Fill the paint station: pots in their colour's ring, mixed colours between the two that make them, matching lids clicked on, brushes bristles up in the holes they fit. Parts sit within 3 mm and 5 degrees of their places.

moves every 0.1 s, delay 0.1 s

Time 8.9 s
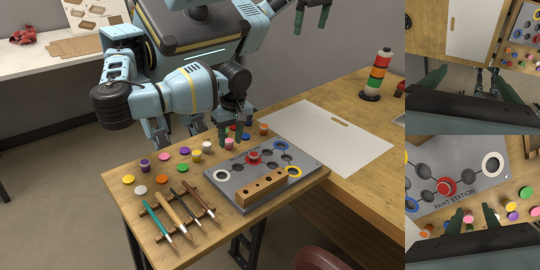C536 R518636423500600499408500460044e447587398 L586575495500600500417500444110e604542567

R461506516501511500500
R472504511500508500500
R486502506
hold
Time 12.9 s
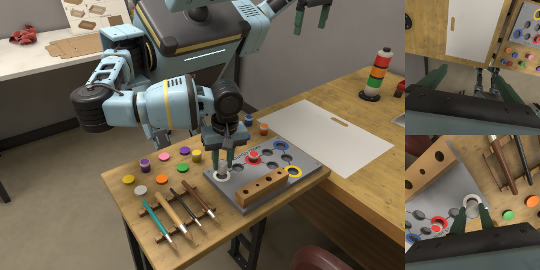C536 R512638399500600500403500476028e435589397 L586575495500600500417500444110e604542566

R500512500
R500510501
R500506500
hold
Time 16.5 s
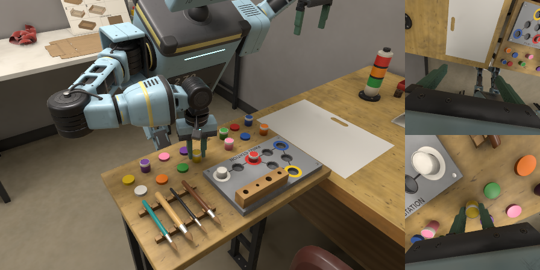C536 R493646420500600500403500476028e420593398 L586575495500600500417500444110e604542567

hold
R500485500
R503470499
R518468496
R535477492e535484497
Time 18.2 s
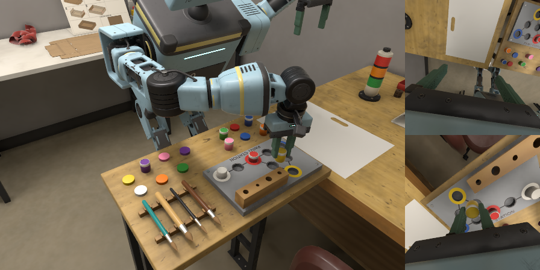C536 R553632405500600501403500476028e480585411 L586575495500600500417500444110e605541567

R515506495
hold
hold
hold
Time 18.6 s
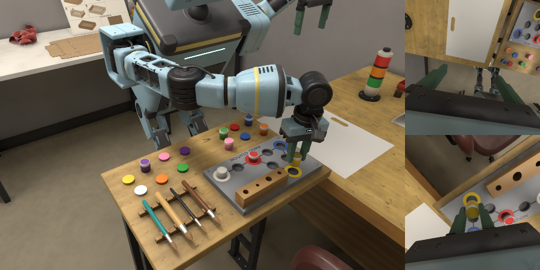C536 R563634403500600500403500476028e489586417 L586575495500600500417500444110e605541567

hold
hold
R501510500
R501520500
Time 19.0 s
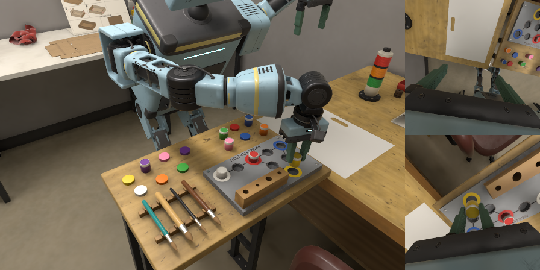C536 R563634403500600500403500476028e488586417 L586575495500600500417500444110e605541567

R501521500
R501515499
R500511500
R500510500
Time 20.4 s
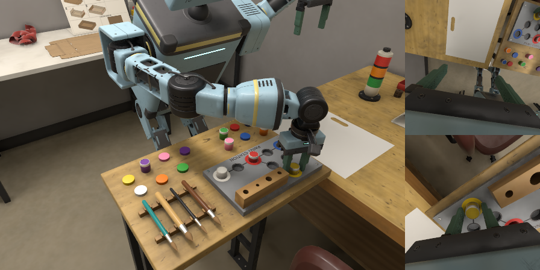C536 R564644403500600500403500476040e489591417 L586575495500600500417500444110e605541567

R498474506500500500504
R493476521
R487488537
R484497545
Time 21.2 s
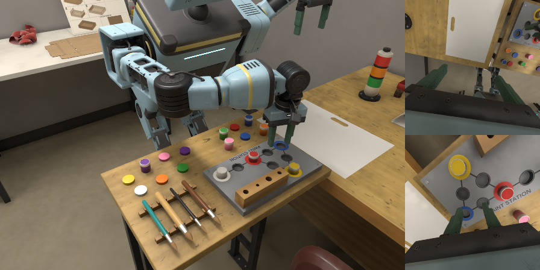C536 R555636426500600500403500476044e481588411 L586575495500600500417500444110e605541567

R483502548
R483502548501500500500
R483503548
R483503547501500500500
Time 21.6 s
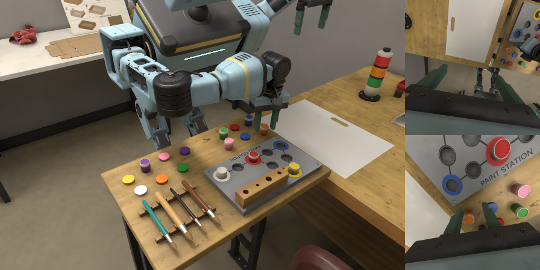C536 R548637447500600499403500476044e481587411 L586575495500600500417500444110e604542567

R484502546
R486501538
R490501527
R495501514
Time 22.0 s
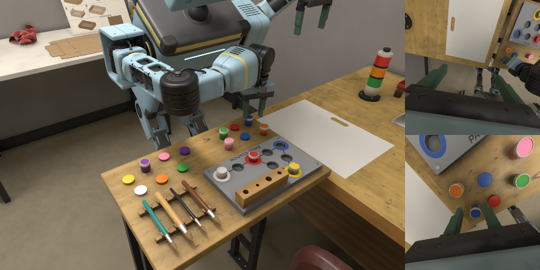C536 R541638465500600500403500476044e485588414 L586575495500600500417500444110e604542567

hold
hold
R500500499
R500502499
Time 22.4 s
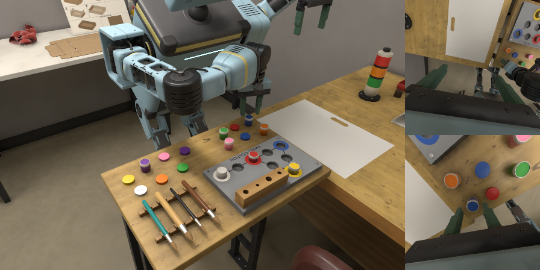C536 R539638469499600500403499476044e486588415 L586575495500600500417500444110e604542567

R499511500
R499520501
R500518501
R500510500500500499500
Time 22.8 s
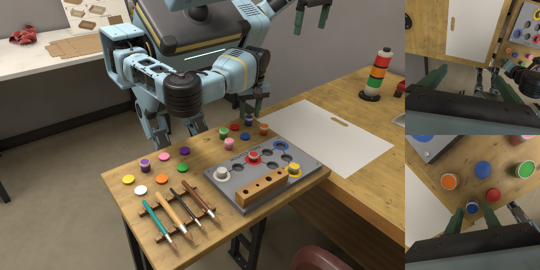C536 R539642469499600500403499476044e486590415 L586575495500600500417500444110e604542567

R500504500
hold
hold
R500500500500500500460
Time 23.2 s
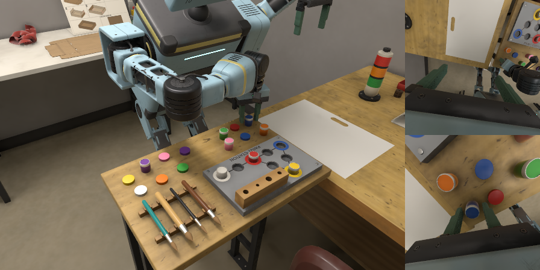C536 R539646469500600500403500476044e486592414 L586575495500600500417500444110e604542567

R500500500500500500460
R500500500500500500465
hold
hold
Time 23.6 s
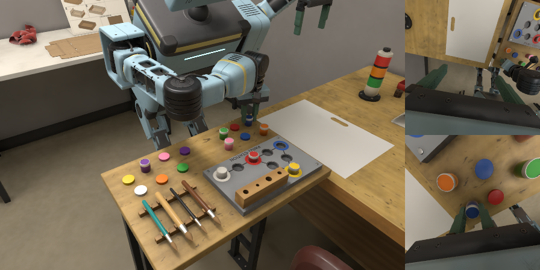C536 R539646469500600500403500476028e486592414 L586575495500600500417500444110e604542567

hold
R500486500
R501472498
R506468490
R512473480
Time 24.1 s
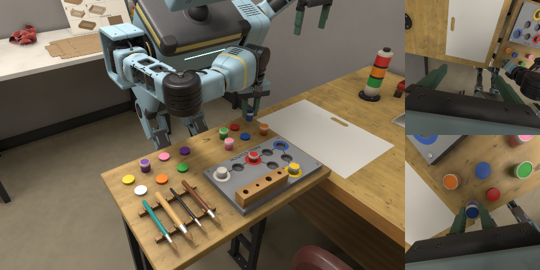C536 R539640469500600500403500476028e486589414 L586575495500600500417500444110e604542567

R518485468500500501500
R523497461
R525503458
R524503459
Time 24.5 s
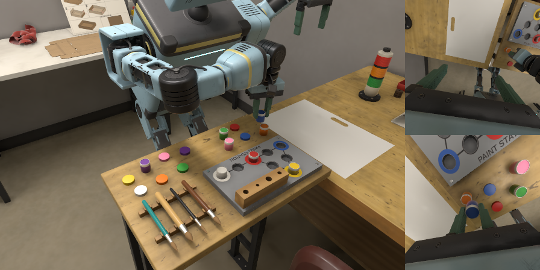C536 R547633456500600501403500476028e484586413 L586575495500600500417500444110e604542567

R524503458
R523503459
R519503467499500500500
R514502477
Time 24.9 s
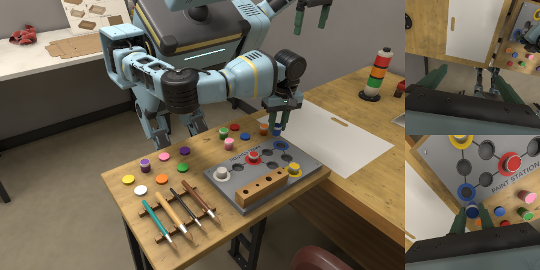C536 R557634439500600501403500476028e485586414 L586575495500600500417500444110e604542567

R508501488
hold
hold
hold
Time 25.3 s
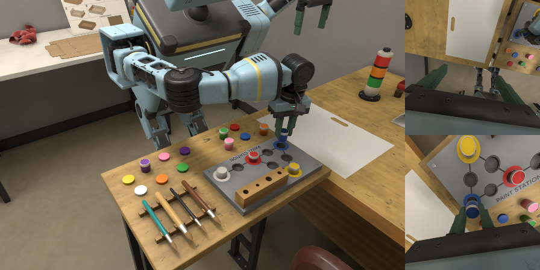C536 R561634432500600500403500476028e487587415 L586575495500600500417500444110e604542567

R500509501
R501518501
R500520501
R500515501
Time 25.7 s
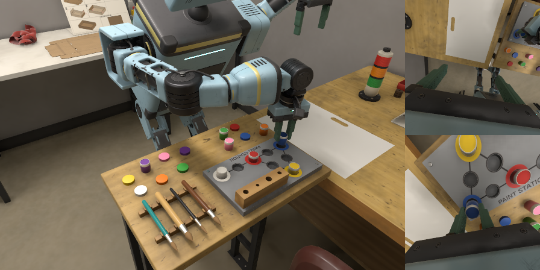C536 R561639432500600500403500476028e487588415 L586575495500600500417500444110e604542567

R500512500
R500510500
R500506500
hold
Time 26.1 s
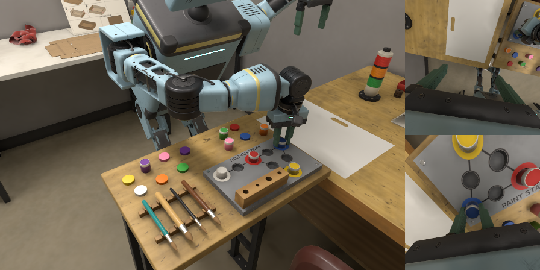C536 R561644433500600500403500476028e487592415 L586575495500600500417500444110e604542567

hold
R500501500500500500512
hold
R500501500
hold
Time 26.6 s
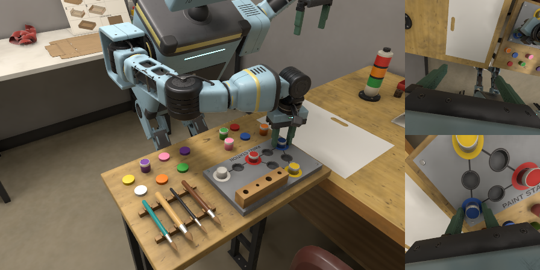C536 R561644433500600500403500476040e487592415 L586575495500600500417500444110e604542567

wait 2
R500487501
R498476504
R492478517
R485490531500500500504
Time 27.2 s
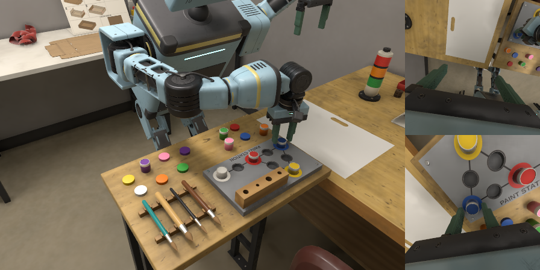C536 R561641433500600500403500476040e487589415 L586575495500600500417500444110e604542567

R483498539e497496498
R483503539e500498500
R485504532
R489503523
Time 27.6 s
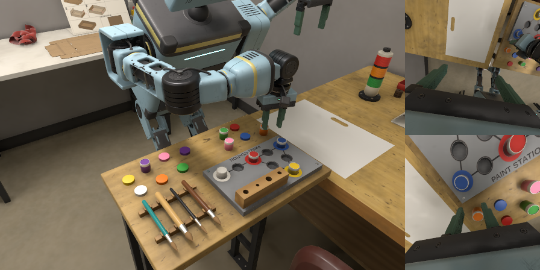C536 R554637448500600499403500476040e486587414 L586575495500600500417500444110e604542567

R494502513
hold
hold
hold
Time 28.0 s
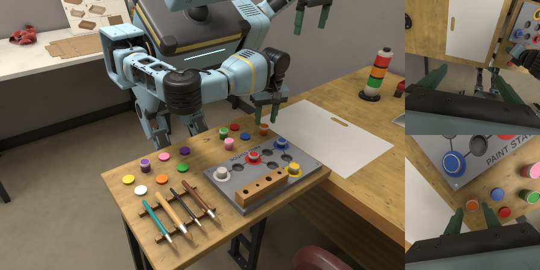C536 R551638455500600500403500476044e486588415 L586575495500600500417500444110e604542567

hold
hold
R500511500
R500521500
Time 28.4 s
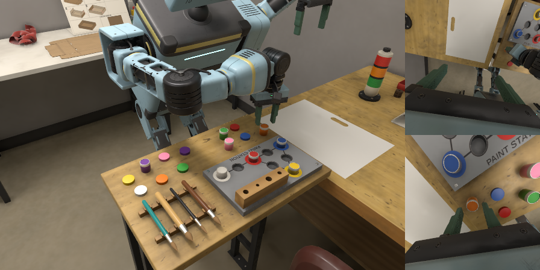C536 R551638455500600500403500476044e486588415 L586575495500600500417500444110e604542567

R500519500
R500511500
hold
R500501500
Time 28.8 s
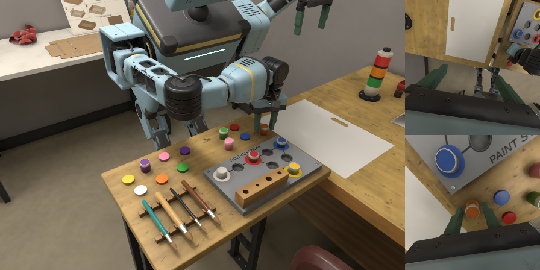C536 R551645455500600500403500476044e486592415 L586575495500600500417500444110e604542567

R500500500500500500460
R500500500500500500460
R500500500500500500460
hold
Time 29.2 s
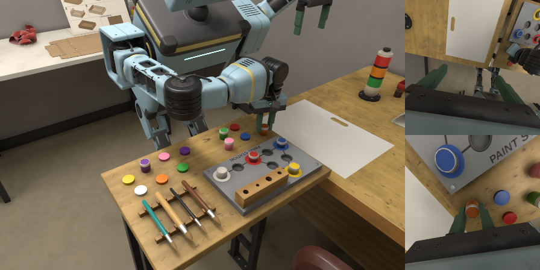C536 R551645455500600500403500476029e486592415 L586575495500600500417500444110e604542567

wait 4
R500485500
R500472497
R500470484
R500478469
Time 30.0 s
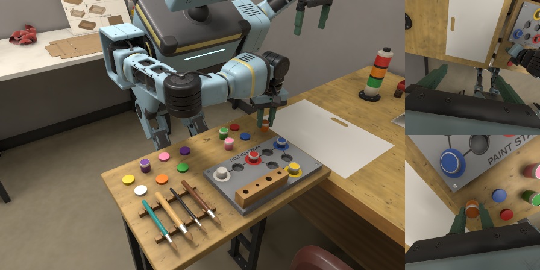C536 R551639454500600500403500476028e486589414 L586575495500600500417500444110e604542567

R499488458
R499497452
R499501449
R498502450
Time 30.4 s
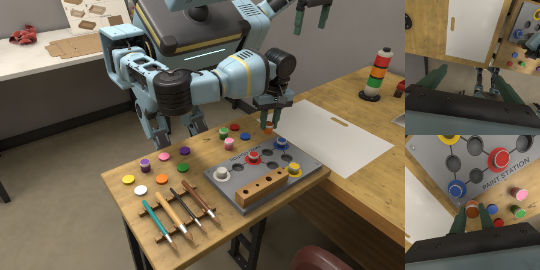C536 R551633438500600500403500476028e480586410 L586575495500600500417500444110e604542567

R498501451
R499501453
R499501460500500501500
R499501472
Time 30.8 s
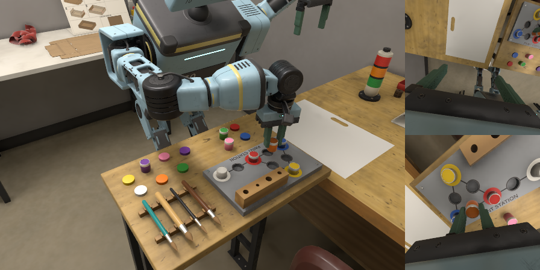C536 R550634417500600500403500476028e475587407 L586575495500600500417500444110e604542567

R500500485
hold
hold
hold
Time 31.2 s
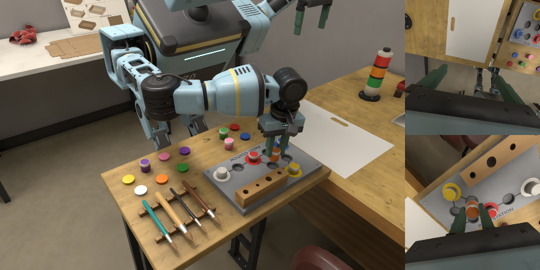C536 R550634409500600500403500476028e474587407 L586575495500600500417500444110e604542567

hold
R500510501
R500519501
R500521501
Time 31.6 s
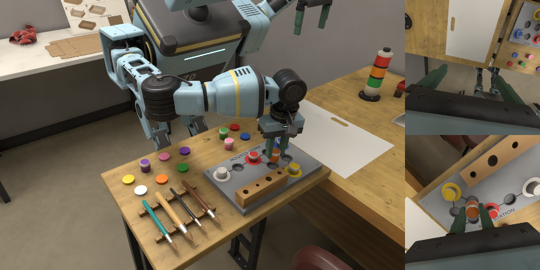C536 R550635409500600500403500476028e474587407 L586575495500600500417500444110e604542567

R500515500
R500512500
R500510500
hold
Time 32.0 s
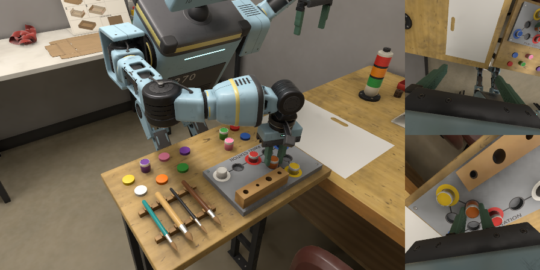C536 R550643409500600500403500476028e474591407 L586575495500600500417500444110e604542567

hold
R500502500500500500512
hold
R500501500
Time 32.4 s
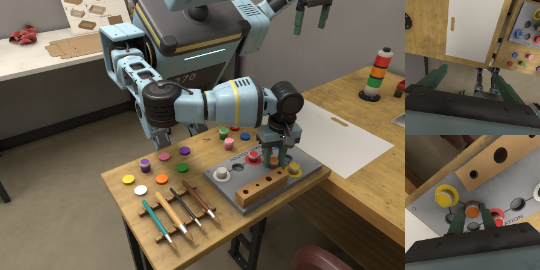C536 R550644409500600500403500476040e474592407 L586575495500600500417500444110e604542567

hold
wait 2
R499485501
R495473504500500500504
R482477515
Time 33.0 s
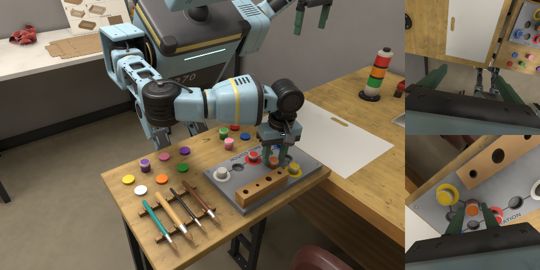C536 R550640410500600500403500476043e474591407 L586575495500600500417500444110e604542567

R468491526
R460499531e467499486
R459503532e468499488
R459504534501500500500
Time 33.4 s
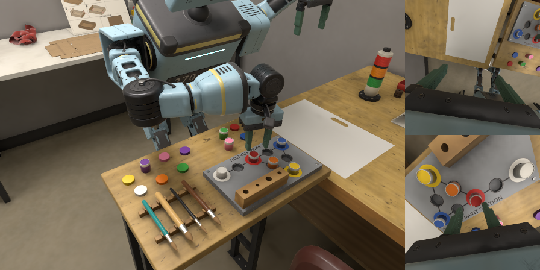C536 R538636419500600500403500476044e464588402 L586575495500600500417500444110e604542567

R461504533
R468504527
R477503519
R488502511500500500500
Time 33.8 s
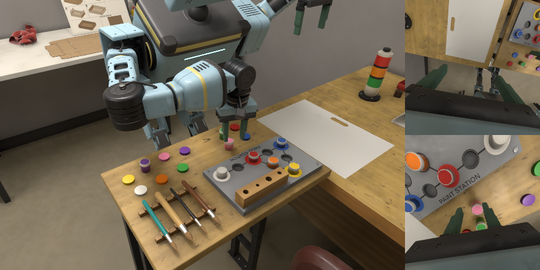C536 R522638432500600500403500476044e454589399 L586575495500600500417500444110e604542567

R496501504
hold
hold
R500511500
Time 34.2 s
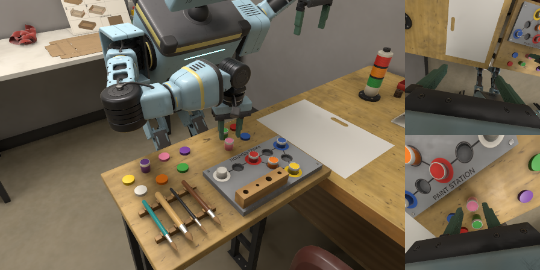C536 R519638435500600500403500476044e452589399 L586575495500600500417500444110e604542567

R500521500
R499520500
R500511500
hold
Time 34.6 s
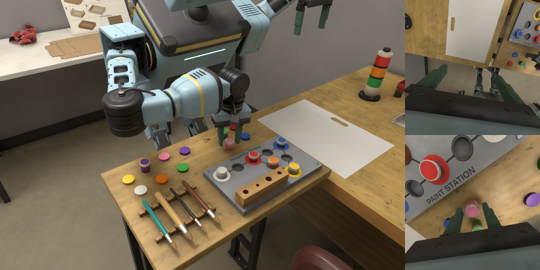C536 R519645435500600500403500476044e452593399 L586575495500600500417500444110e604542567

R500501500
R500500500500500500460
R500500500500500500460
R500500500500500500461
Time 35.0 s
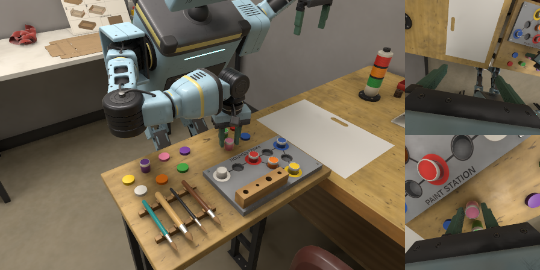C536 R519646435500600500403500476032e452593399 L586575495500600500417500444110e604542567

hold
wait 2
R500487497
R502475491
R505476475
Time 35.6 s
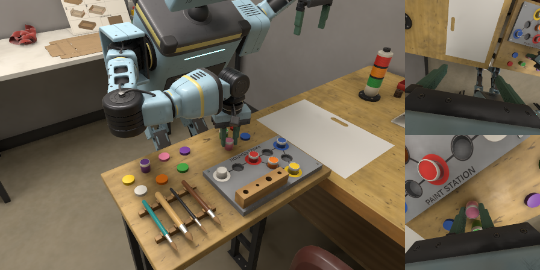C536 R519644434500600500403500476028e452592399 L586575495500600500417500444110e604542567

R506485460e492488499
R507491453e493493499
R508493453500500500500e495497499
R507495461e500498500
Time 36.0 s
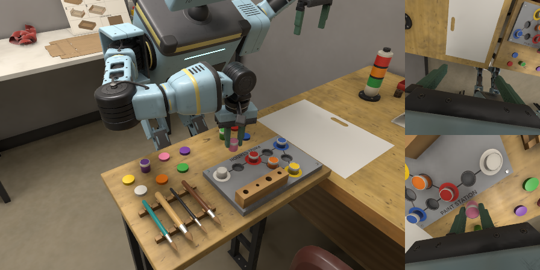C536 R521636422500600500403500476028e449588398 L586575495500600500417500444110e604542567

R505495472
R503497485
hold
hold
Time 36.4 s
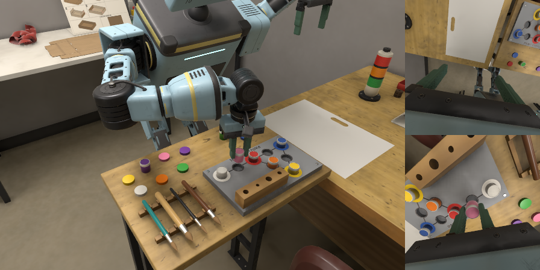C536 R524634407500600500403500476028e448587398 L586575495500600500417500444110e604542567

hold
hold
R500510501
R500520501
